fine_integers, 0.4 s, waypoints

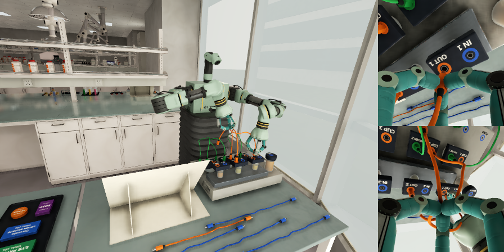R 457 -68 322, 8 41 -91, 16 89 42, 0, tips 0 -8 133, 7 4 133, -5 5 132. L 545 45 197, -1 -14 -99, 8 99 -14, 8, tips 0 13 132, 10 -5 131, -11 -6 131. Base. Camera 1248 -634 658, -87 36 -33, 37 93 4
45724,-6839,32173,2657,30157,6647,0,0,-787,13277,743,402,13260,-453,542,13218,54500,4542,19721,-1291,-31234,2142,793,0,1252,13189,980,-486,13124,-1100,-580,13144,0,0,0

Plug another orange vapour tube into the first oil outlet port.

45722,-6837,32174,2659,30161,6645,1168,0,877,11831,-1485,-855,11016,1444,-837,11036,54532,4580,18486,-1299,-31246,2136,0,0,-146,11970,-1015,419,11596,907,526,11340,-2,2,1
